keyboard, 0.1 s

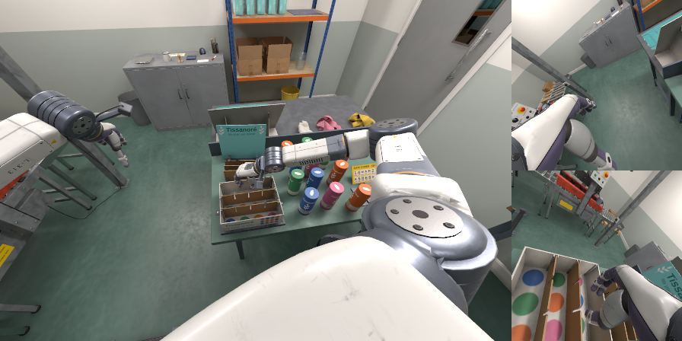R -44 607 434, -3 100 3, -93 -4 36, 32, tips 15 22 125, 24 69 125, 7 68 126, -10 41 66, -21 40 59. L -433 386 408, 0 100 0, 53 0 -85, 96, tips 15 12 123, 21 -106 124, 4 -106 125, -13 -107 122, -28 -104 102. Base. Camera 736, 0 76 65, 100 0 0

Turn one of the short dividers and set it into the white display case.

R> a1 w12 e4 x13 thumb 0 2 0 index 0 2 0 middle 0 -4 0
